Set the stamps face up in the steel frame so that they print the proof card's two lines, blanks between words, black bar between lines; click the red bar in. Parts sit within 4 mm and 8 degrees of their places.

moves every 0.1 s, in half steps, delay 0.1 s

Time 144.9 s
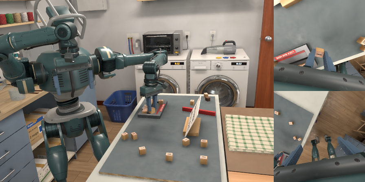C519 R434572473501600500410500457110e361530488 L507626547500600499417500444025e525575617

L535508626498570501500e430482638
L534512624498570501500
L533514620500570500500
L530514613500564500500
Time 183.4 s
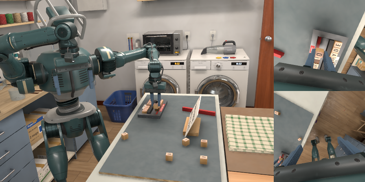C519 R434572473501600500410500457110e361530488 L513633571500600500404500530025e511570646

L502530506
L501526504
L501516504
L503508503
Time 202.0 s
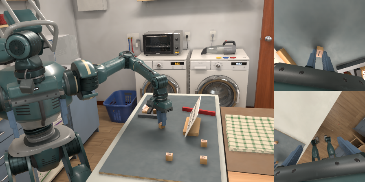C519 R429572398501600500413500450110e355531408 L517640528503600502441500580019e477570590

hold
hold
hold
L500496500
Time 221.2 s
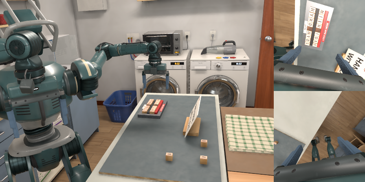C519 R429572398501600500413500450110e355531408 L514607569500600500596500471110e446559600

done
